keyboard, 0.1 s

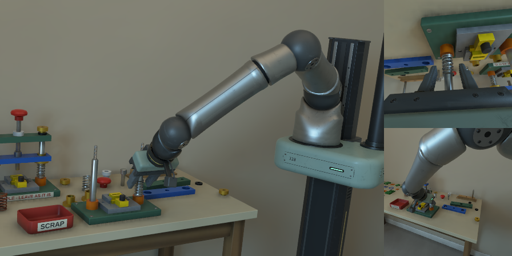R -97 429 1396, -37 74 56, -84 0 -55, 44. Base. Camera 1304, 2 19 98, 100 -9 0

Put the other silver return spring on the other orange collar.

> d3 r7 s5
